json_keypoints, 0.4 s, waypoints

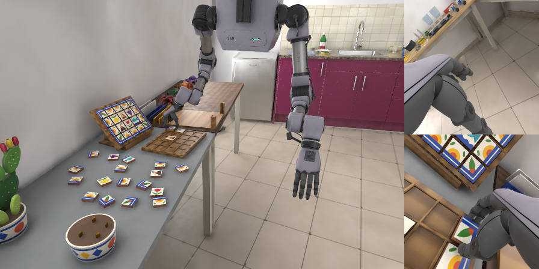R 110 -408 40, 0 12 -99, 0 -99 -12, 47, tips 15 16 124, 23 77 125, 5 78 125, -12 43 55, -28 40 50. L 518 347 84, 0 0 -100, -100 0 0, 96, tips 15 12 123, 26 -105 124, 5 -106 125, -16 -106 122, -40 -102 103. Base. Camera 1428 362 676, -83 -36 -41, -39 92 -2
{"right": {"points": [109.5, -422.1, 158.8, 110.2, -374.6, 43.7, 109.8, -441.0, 35.7], "thumb": [15.1, 15.7, 124.4], "index": [23.2, 77.4, 125.3], "middle": [5.0, 77.6, 125.5], "ring": [-11.8, 42.6, 55.3], "little": [-27.7, 39.9, 50.4]}, "left": {"points": [517.8, 346.9, 203.7, 459.9, 346.8, 83.6, 575.9, 347.0, 83.8], "thumb": [15.0, 12.0, 123.1], "index": [25.9, -105.4, 124.4], "middle": [5.0, -106.2, 125.3], "ring": [-16.1, -106.3, 121.7], "little": [-39.7, -102.0, 103.2]}, "base": [0.0, 0.0, 0.000]}

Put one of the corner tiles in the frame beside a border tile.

{"right": {"points": [109.1, -422.7, 159.1, 109.7, -369.5, 44.6, 109.3, -447.4, 35.3], "thumb": [15.1, 10.1, 124.4], "index": [23.8, 83.4, 125.3], "middle": [5.0, 83.6, 125.5], "ring": [-11.7, 39.9, 62.6], "little": [-27.7, 38.9, 54.4]}, "left": {"points": [517.5, 346.4, 203.5, 459.7, 346.3, 83.4, 575.7, 346.4, 83.6]}, "base": [-0.1, -0.3, 0.000]}
